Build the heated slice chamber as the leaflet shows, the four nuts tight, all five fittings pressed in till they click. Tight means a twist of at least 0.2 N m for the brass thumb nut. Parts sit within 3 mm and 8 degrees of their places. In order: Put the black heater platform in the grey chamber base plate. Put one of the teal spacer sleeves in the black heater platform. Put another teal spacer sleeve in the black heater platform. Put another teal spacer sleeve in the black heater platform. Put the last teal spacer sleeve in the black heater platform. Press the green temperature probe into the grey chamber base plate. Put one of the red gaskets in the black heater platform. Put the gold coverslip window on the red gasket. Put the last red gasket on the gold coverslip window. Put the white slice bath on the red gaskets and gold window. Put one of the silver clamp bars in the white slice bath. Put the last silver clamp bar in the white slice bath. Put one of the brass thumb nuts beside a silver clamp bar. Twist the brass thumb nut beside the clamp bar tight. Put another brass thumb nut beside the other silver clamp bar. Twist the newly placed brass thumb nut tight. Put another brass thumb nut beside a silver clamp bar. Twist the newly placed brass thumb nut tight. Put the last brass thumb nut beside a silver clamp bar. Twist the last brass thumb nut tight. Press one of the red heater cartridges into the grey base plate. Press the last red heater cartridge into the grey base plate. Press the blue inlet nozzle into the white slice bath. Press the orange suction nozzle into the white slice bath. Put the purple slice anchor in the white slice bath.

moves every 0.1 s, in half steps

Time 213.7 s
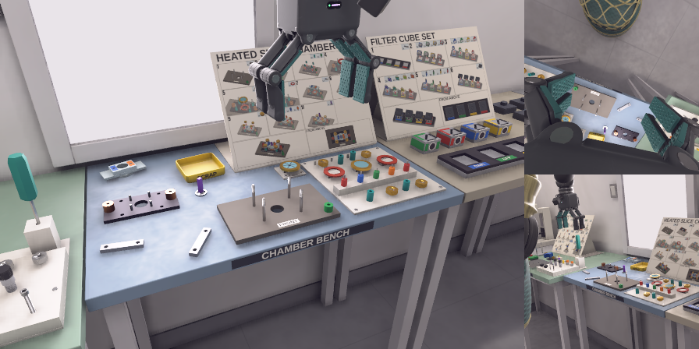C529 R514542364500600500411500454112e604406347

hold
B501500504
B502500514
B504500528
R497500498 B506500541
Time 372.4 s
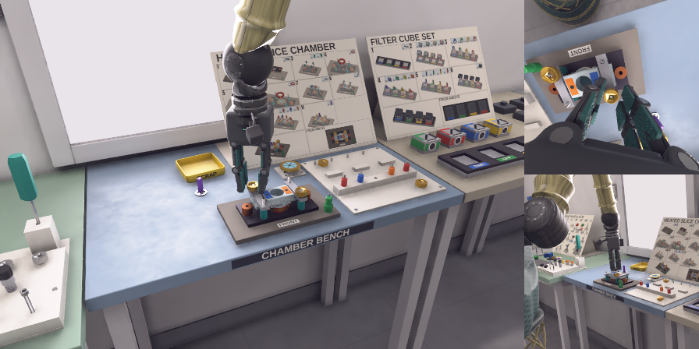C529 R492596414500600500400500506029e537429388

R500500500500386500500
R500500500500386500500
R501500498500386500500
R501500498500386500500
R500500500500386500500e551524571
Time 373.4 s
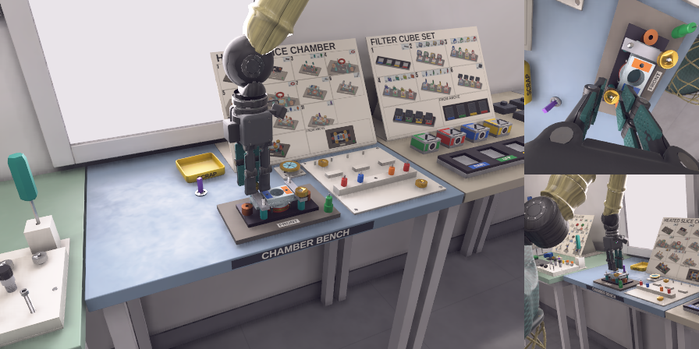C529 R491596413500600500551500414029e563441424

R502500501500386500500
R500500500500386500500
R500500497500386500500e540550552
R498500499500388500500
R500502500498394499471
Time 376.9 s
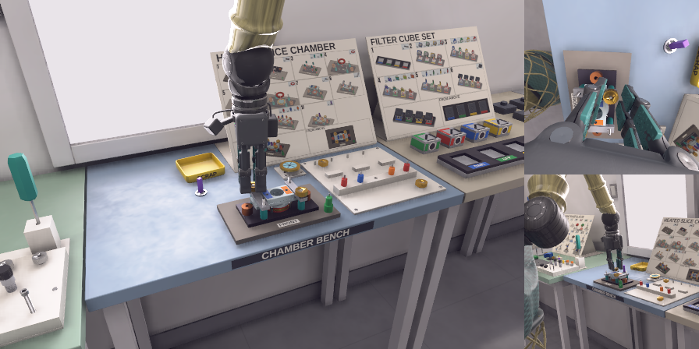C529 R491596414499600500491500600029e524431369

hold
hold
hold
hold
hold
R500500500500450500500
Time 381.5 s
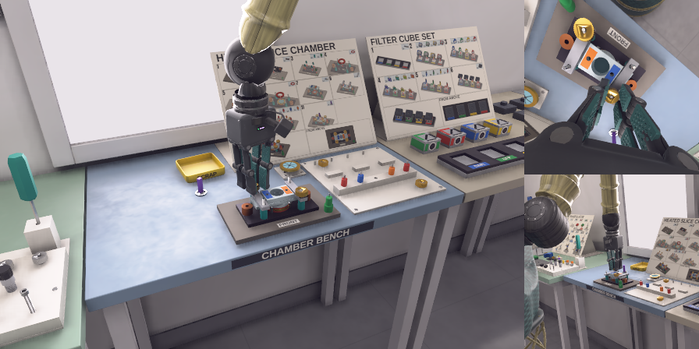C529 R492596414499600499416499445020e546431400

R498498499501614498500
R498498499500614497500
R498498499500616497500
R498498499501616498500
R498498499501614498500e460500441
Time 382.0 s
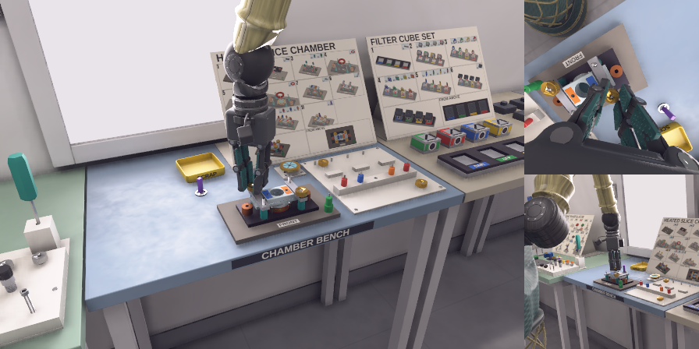C529 R492596414500600499412500548020e534429385

R498498499501614498500
R498498499500614500500
R498498499500616500500
R497498500500616500500
R497498500501590498500
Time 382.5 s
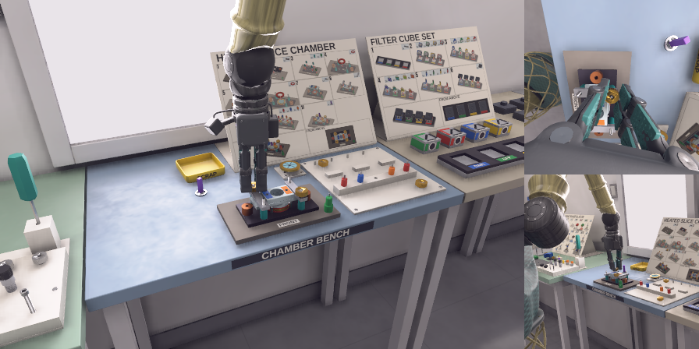C529 R492596414500600499501501600020e524431369

R497498500501544498500
hold
hold
R497498500502502501512
hold
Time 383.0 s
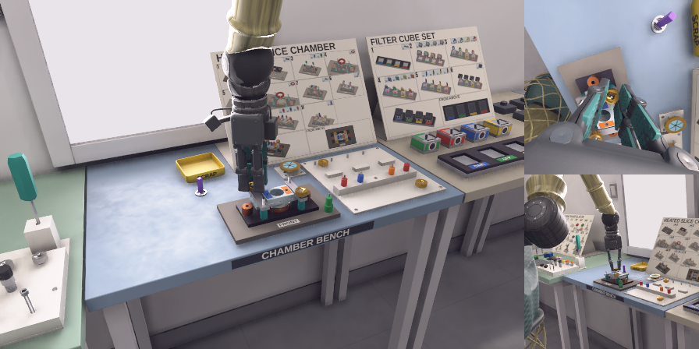C529 R492596414500600500520500598022e521433364

R498498499
hold
hold
hold
R500476500e515484497
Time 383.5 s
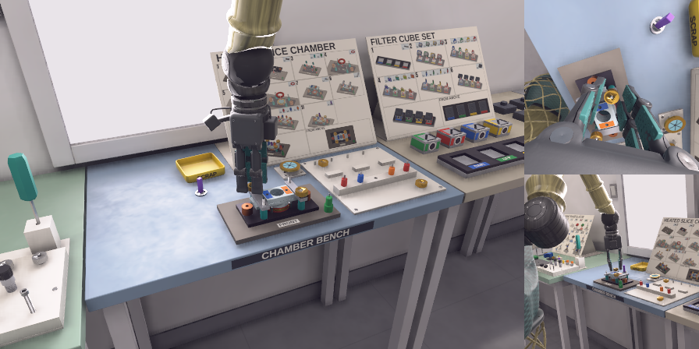C529 R491596414500600500521500598032e521432364

R504452501500496500500e528468487
R532448505500478500500e546458500
R561462510498460499504e560456527
R584484516498450499500e571462556
R596502520498448499500e574472571
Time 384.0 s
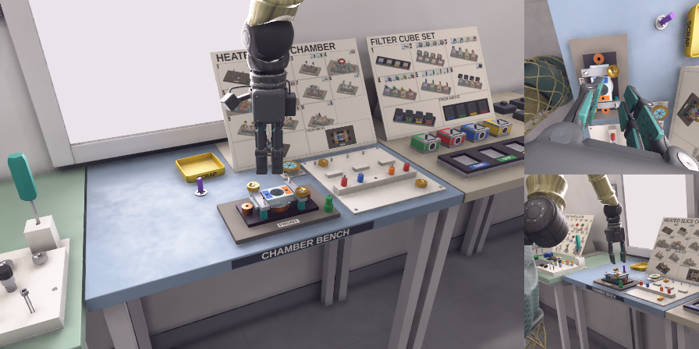C529 R503586416500600500496500600036e534422369

R602510519500448500500e573480575
R602510516500448500500e574484571
R602510516500448500500
R602510519500448497500
R602510519500448497500
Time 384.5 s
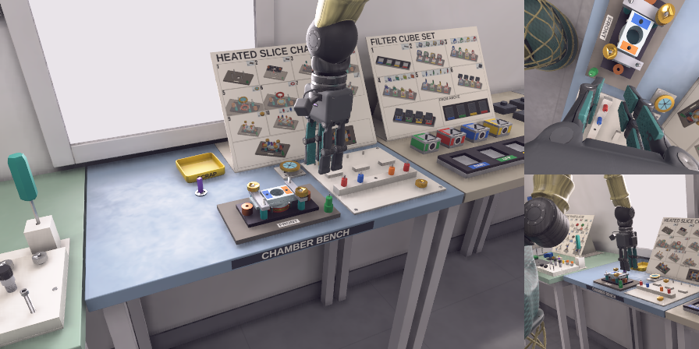C529 R530589421500600499449500586036e555418388

R602510519501448498500
R602510519501448498500
R602510519501448498500
R602510519501448498500
R602510519501448498500
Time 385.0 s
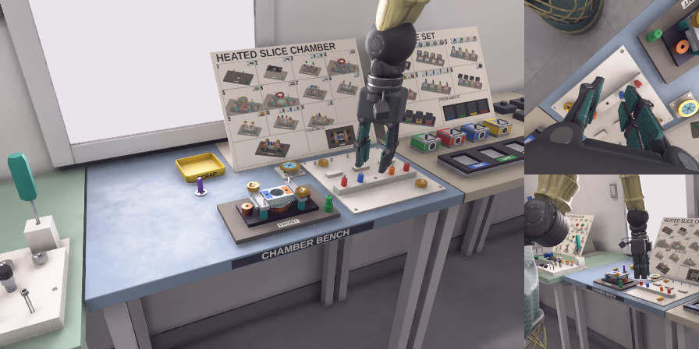C529 R557592427499600499414500551036e576417403

R602510519501448498500
R599512520500450497500
R590516518501452496500
R577522515502456497500
R551526510501464498500
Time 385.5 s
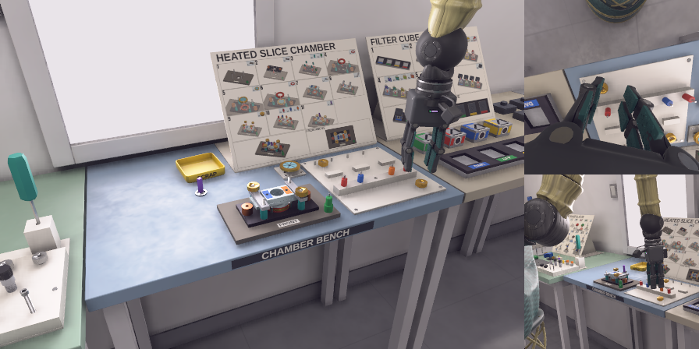C529 R582596431500600499400500508036e595420412

R528530507501472498500
R512526504502484497500
R500516503
hold
hold
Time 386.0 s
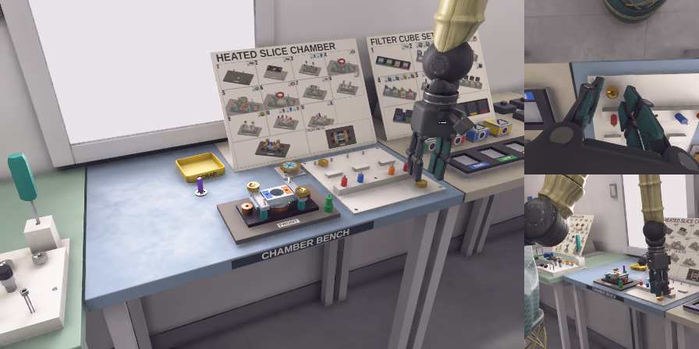C529 R585602432501600500400501494036e592424417

R501500498
hold
R498502499
R499514502
R498528503
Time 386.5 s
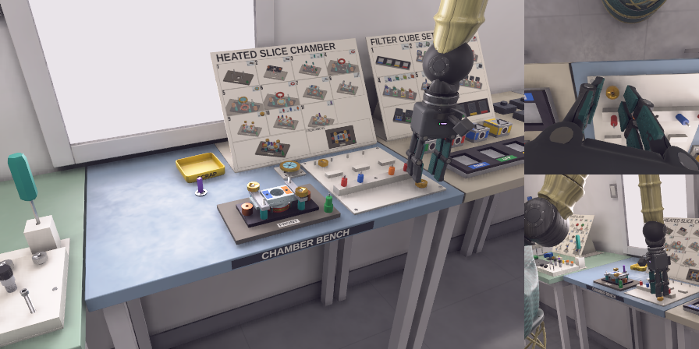C529 R585603432501600500400501494036e591426418

R496530502
R497522500500500503500
hold
R501502498500500500500
hold
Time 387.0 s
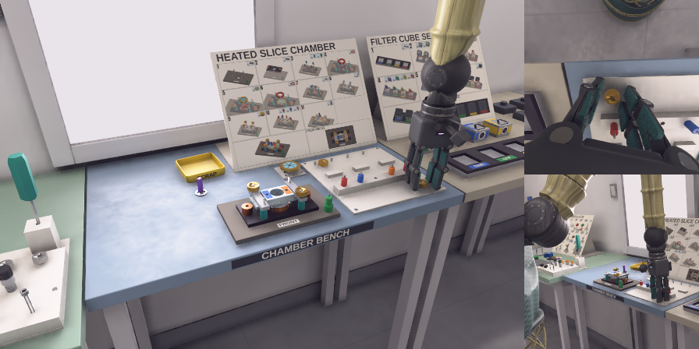C529 R585608433500600500400500494036e588430422

R498500499500500500464
hold
hold
hold
hold
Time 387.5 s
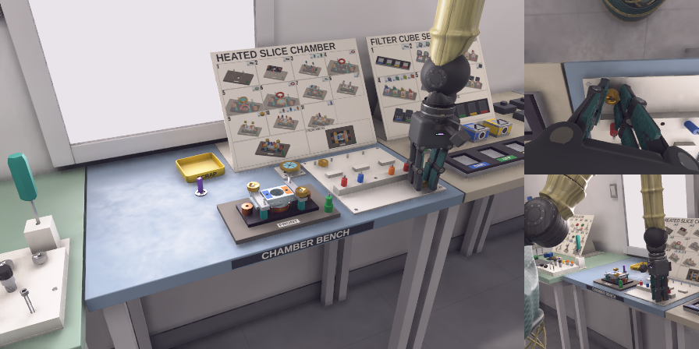C529 R585608432500600500400500494020e588430422

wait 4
R498498499
hold
hold
hold
R500478500
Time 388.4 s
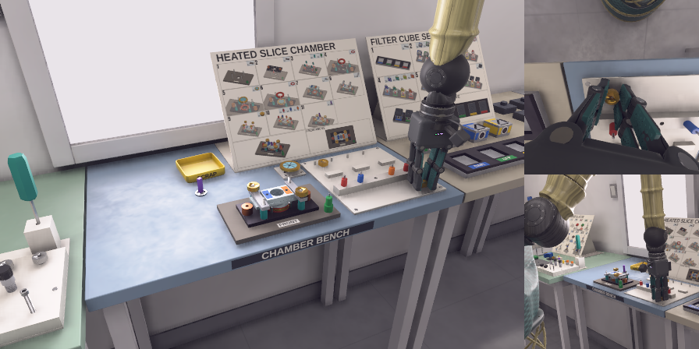C529 R584608432500600500400500494020e588430422

R498456499500492500500
R487444494500462500500
R473446492501432498500e547460460
R457458494501416498500e541472474
R445470495498412499500e531486489
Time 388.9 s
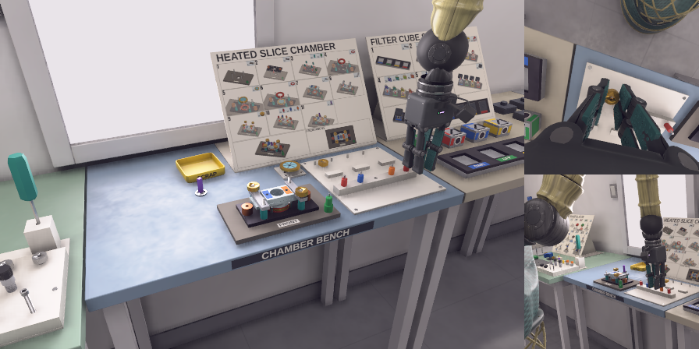C529 R580596431500600501408500461020e598420413

R438482492498414499500e526500503
R436488490500414500500e527508514
R436492490499414502500e531516522
R436492490499414502500e536522528
R435492489499414502500e540528534
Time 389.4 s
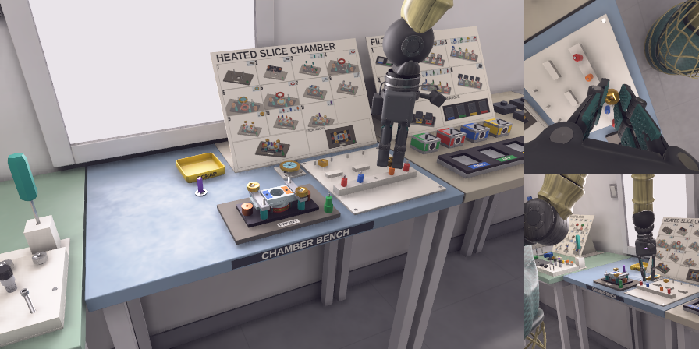C529 R562592429501600500474500404020e605422417

R435490489499414502500e537532537
R435490489500414500500e533538542
R436492490500414500500
R436492490499414502500
R435492489499414502500
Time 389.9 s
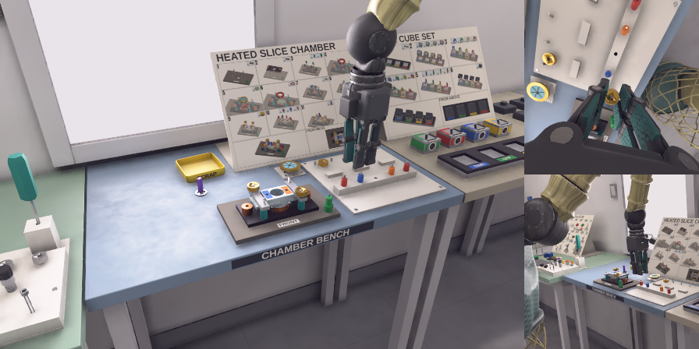C529 R546590427501600500545500411020e612432427

R435492489499412502500e505544539
R436492488499412502500e502546540
R436490490499414502500e494544536
R436490490500414500500e485540532
R435492489500412500500e478540528
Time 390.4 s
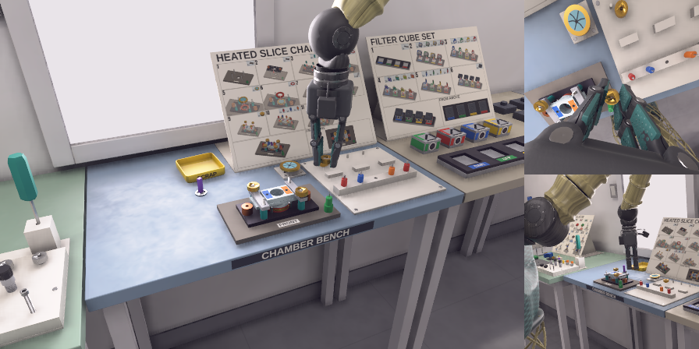C529 R527587424501600500598499479020e610443437

R436494488499414502500e476538527
R436498490499418502500e466534524
R439504490499426502500e460532519
R453518491499438502500e464530517
R474526495499454502500e473528515
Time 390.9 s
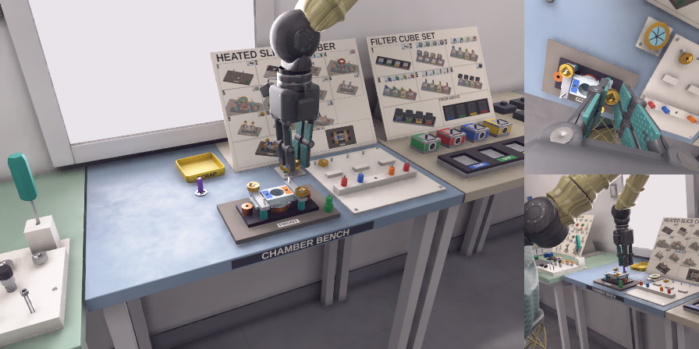C529 R511588421501600500587499549020e600452442

R490524497499474502500e484520510
R498516499e492510507
R501508498e498504503
hold
hold
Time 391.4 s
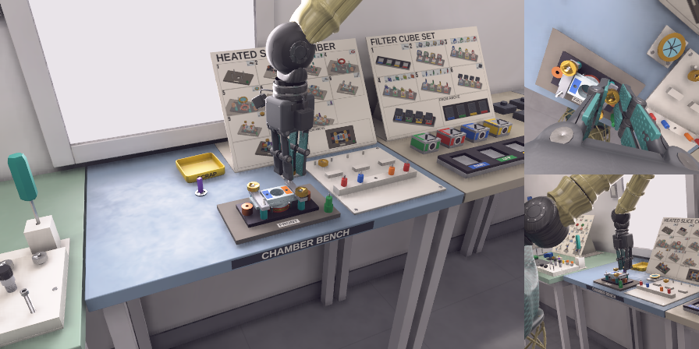C529 R510592421500600499581500559020e597455444

R500498500
hold
R498500499
R498500499502500501500
R498504499
R498508499
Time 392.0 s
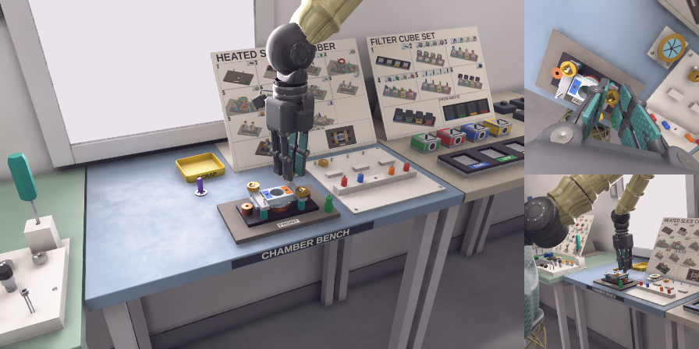C529 R510593421500600500581500559020e597455444

R500512500
R500512500
R500512500
R498508499
R500504497
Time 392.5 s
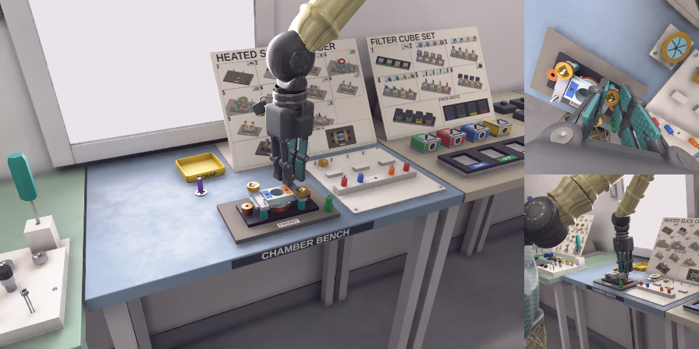C529 R510596421500600500581500559020e595456444

hold
hold
R498498499500544500500e493490492
R498498499500590500500
R498498499500606500500e471464472
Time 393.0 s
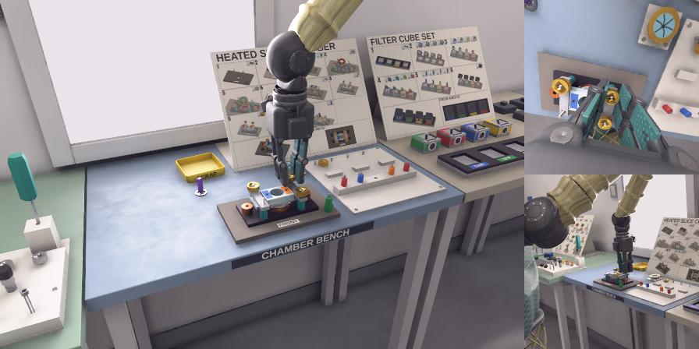C529 R510596421500600500598500520020e593453442

R498498499500608500500
R498498499500610500500e462458465
R498498499500612500500
R498498499501614498500e450454453
R498498499501616498500
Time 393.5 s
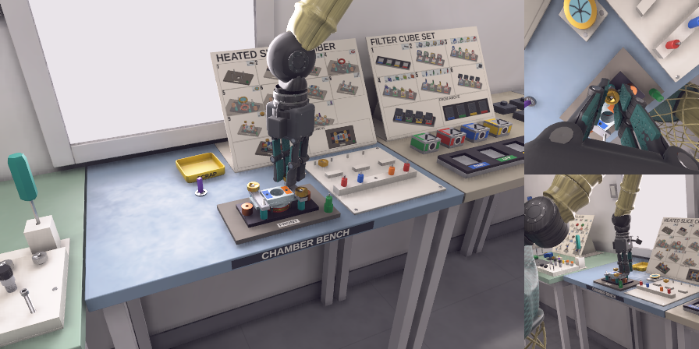C529 R510596421500600499567500426020e582442432

R498498499501618498500
R498498499501620498500e435456434
R498498499501620498500
R498498499500618500500
R498498499501618498500
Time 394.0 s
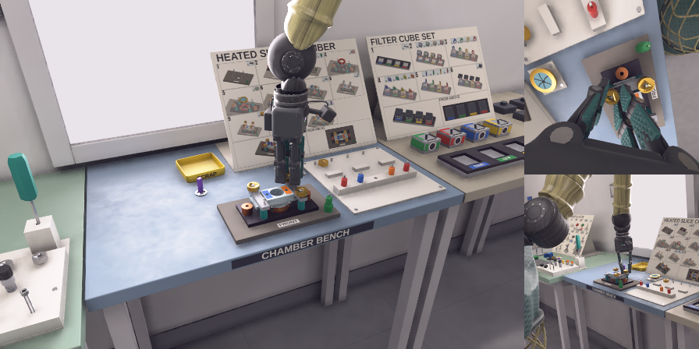C529 R510596421499600499463499407020e565431415

R498496499501618498500e440476437
R498496499500618500500
R498496499500618500500
R498496499500620500500
R497496498500620500500
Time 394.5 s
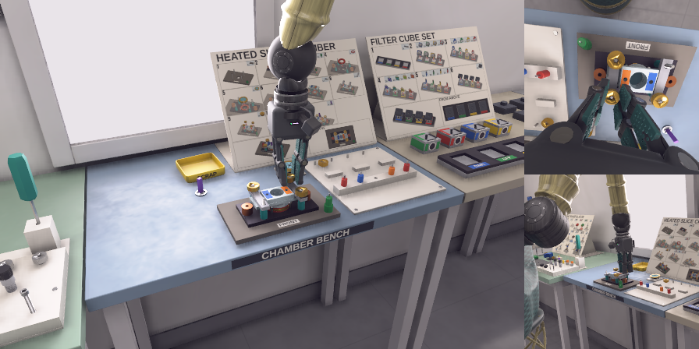C529 R510597421499600499400499492020e551427400

R497496498501618498500
R497496498498618499500
R497496498498592499510e472498465
R497496498500544500509
R498496499500510500500
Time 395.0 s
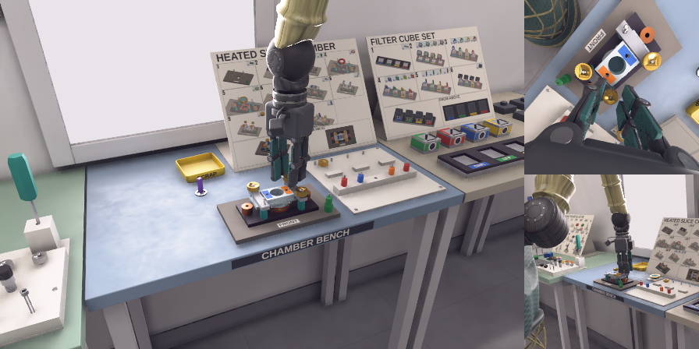C529 R510596421500600500422500562029e542426390

hold
hold
hold
hold
R498500499500452500500
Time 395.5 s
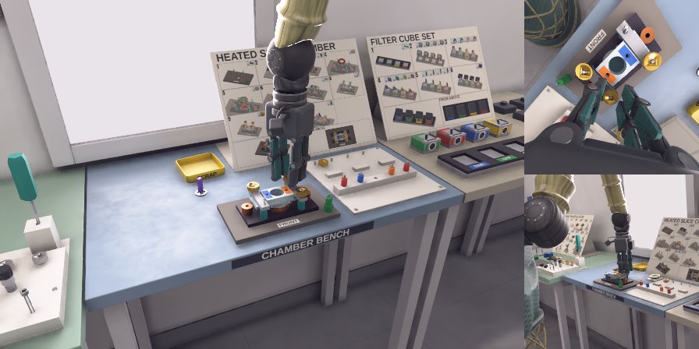C529 R510596421500600500419500559029e542426390

R500500500500404500500
R502500501500386500500
R503500500500384500500e544504547
R500500497502384501500
R500500500502386501500e546508551
